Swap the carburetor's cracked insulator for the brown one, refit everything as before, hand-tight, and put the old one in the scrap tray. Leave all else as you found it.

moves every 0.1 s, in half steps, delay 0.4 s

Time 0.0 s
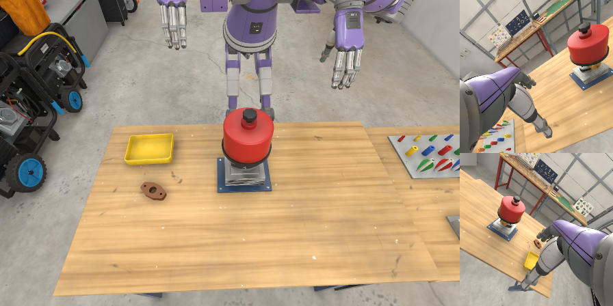C555 R469575400500600500506500400096t515488623i521606624m504606625r487607622e417540480 L568590380500600500493500600096t515512623i521394624m504394625r487393622e626572441

hold
Rm500498500
Ri498500500m500481499r500489501
Ri496500500m500456485r500458494
Ri495500500m502445462r502437467
Rm502459456r503449447
Ri498500500m502482469r502478457
Rr501496479
Rm500499494r500499493
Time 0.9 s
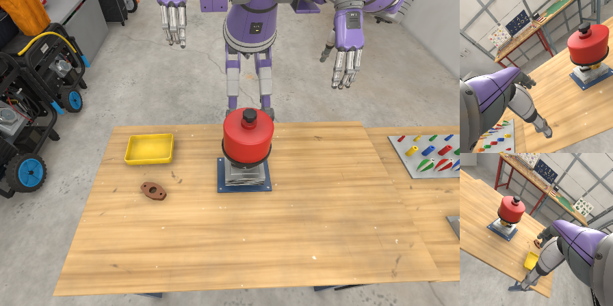C555 R469575400500600500506500400086t515488623i518605624m504572617r487577620e417540480 L568590380500600500493500600096t515512623i521394624m504394625r487393622e626572441

Rm500500495r500500495
hold
Li501500500r500511501
Li502500500m501500500r500542494
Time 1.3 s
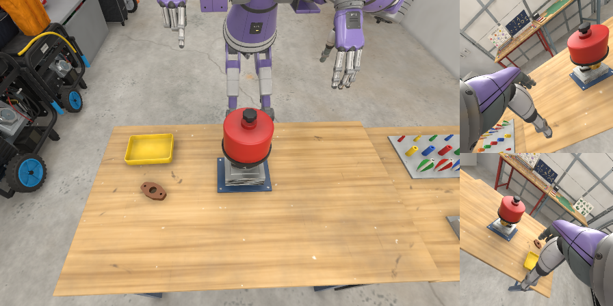C555 R469575400500600500506500400072t515488623i516605624m506543579r490540570e417540480 L568590380500600500493500600096t515512623i521394624m504394625r487393622e626572441

Li502500500m502500500r502563467
Lr503551448
Lr503524456
Lr501504478
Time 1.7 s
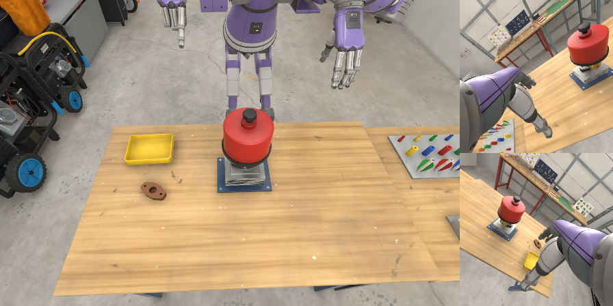C555 R469575400500600500506500400072t515488623i516605624m506544574r490540566e417540480 L568590380500600500493500600096t515512623i522395624m504394625r487400622e626572441

Lr500500492
Li501502501r500499496
L510496506t500494501i501509501m500506500r500499497
L528488515t500489501i500514501m500512500
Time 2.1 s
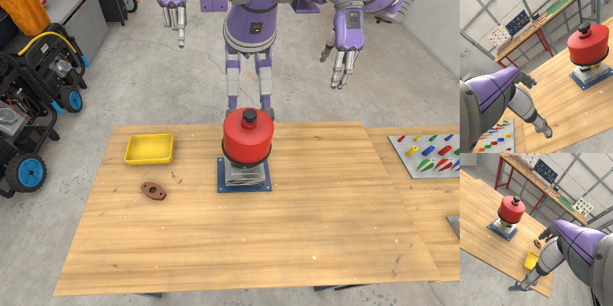C555 R469575400500600500506500400072t515488623i516605624m506544574r490540566e417540480 L568590380500600500493500600096t515512623i523394624m506394625r490460575e626572441

L549480525t500489501i500512500m500512500
L567472534t500488500i500510500m500512500
L573470538t500487500i500511500m500512500
L573468538t500488500i500510500m500512500
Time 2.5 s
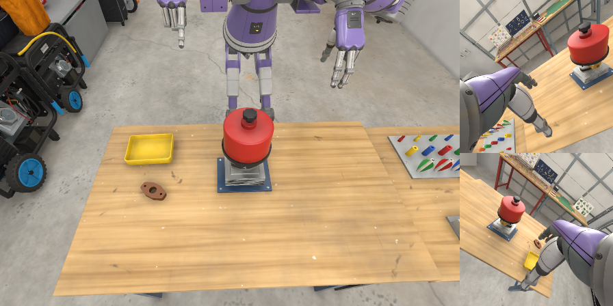C555 R469575400500600500506500400072t515488623i516605624m506544574r490540566e417540480 L569589381500600500493500600095t515509624i524401626m506397625r490460566e626572441

L561474532t500493500i500502500m500503500
L547482523t501475497i499511499m500511498r500500498
L528490513t500497500i500502500m500504500r500501500
L512496504t501487498i499509499m500509499r500500499
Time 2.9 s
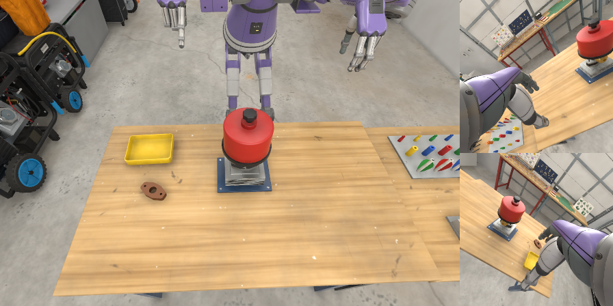C555 R469575400500600500506500400072t515488623i516605624m506544574r490540566e417540480 L583584388500600500493500600063t515493624i524416626m506414625r490460566e635571449

L502498500t499509501i501497500m500498501r500500501
hold
hold
Lt500504500i500498500
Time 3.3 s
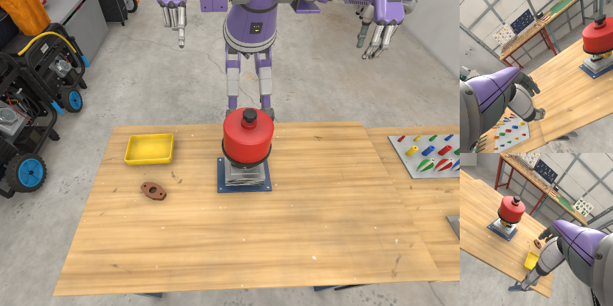C555 R469575400500600500506500400072t515488623i516605624m506544574r490540566e417540480 L591580392500600500493500600041t515478624i523423625m506422625r490460565e641571456

R496500500500502498500
R492498502500504496500
R484496504498508492500
R478494505498510490500e487516518
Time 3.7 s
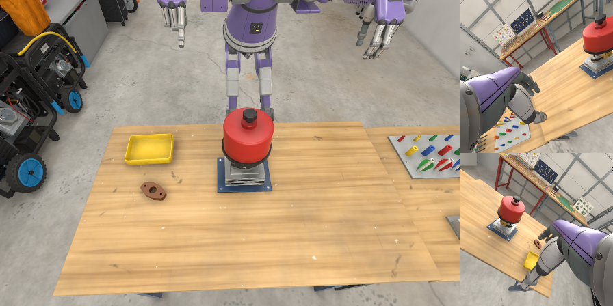C555 R469575400500600500506500400072t515488623i516605624m506544574r490540566e417540480 L591580392500600500493500600049t515485624i524421625m506421625r490460566e641571456

R472494505498512486500e485520522
R470492505499516482500e481526523
R468494507499518476500e477536525
R466498509499518474500e477544525
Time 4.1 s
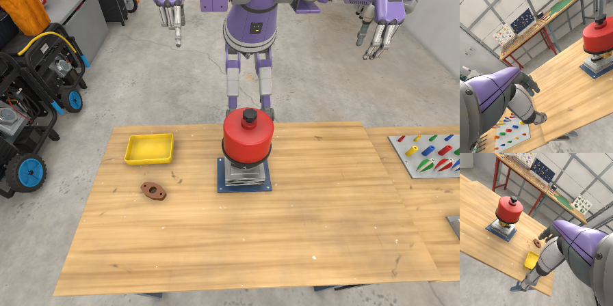C555 R467574401504600499502499400072t515488623i516605624m506544574r490540566e416541481 L591580392500600500493500600050t515486624i524421625m506421625r490460566e641571456

R468500509499518470500e477552523
R472502507499516468500e479556517
R478504505501516464500e480564511
R488506502503514462500e482572499
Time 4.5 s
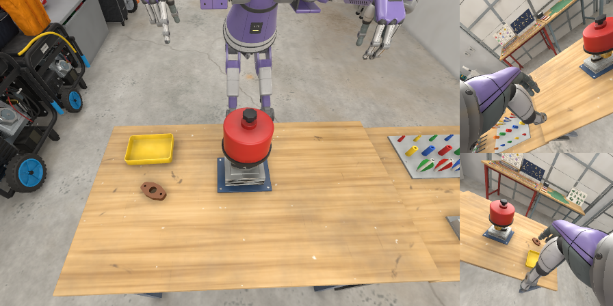C555 R461573402518598497491499400072t515488623i515605624m506544574r490540566e412547486 L591580392500600500493500600050t515486624i524421625m506421625r490460566e641571456

R500506498503510460500e486576490
R512508494503506458500
R528506493505502458500e497574470 Le500500498
R542502489507498458500e503566458 Le504494502
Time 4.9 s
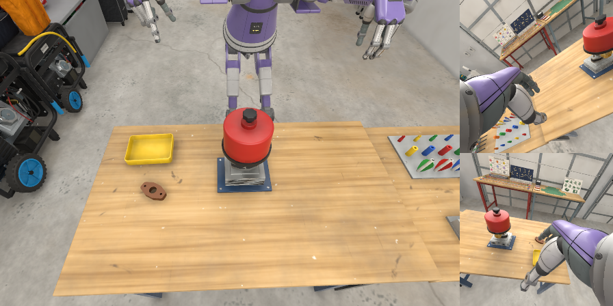C555 R457573403540591494480502402072t515488623i515605624m506544574r490540566e407559490 L591580392500600500493500600050t515486624i524421625m506421625r490460566e641571456

R558494486507492462500e512562442
R576490484509486466500e520556425
R588484485509482472500e526542421
R594484487507480480500e532526419
